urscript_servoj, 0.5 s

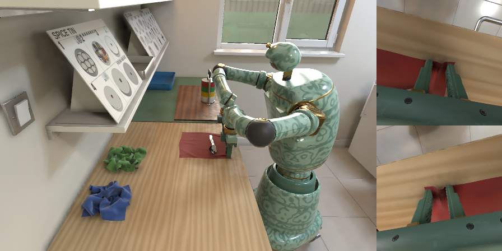R joints 117 19 -104 120 -116 92 -108, 418 -35 13, 1 0 -100, 0 100 0, 25. L joints 121 42 -109 131 117 -90 114, 421 150 13, 0 0 -100, 0 100 0, 25. Torso joints 151. Base. Camera 615 1111 676, 0 -88 -47, -100 -1 2
servoj([2.0470, 0.3323, -1.8069, 2.0924, -2.0174, 1.5989, -1.8795]) # right
rq_move(198) # right
servoj([2.1085, 0.7299, -1.9021, 2.2852, 2.0367, -1.5767, 1.9955]) # left
rq_move(198) # left
set_torso([0.151])
set_base([0.000, 0.000, 0.0000])

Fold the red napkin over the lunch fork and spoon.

servoj([2.0437, 0.3148, -1.8095, 2.0763, -2.0181, 1.6005, -1.8781]) # right
rq_move(217) # right
servoj([2.1028, 0.7177, -1.9030, 2.2805, 2.0287, -1.5725, 2.0022]) # left
rq_move(219) # left
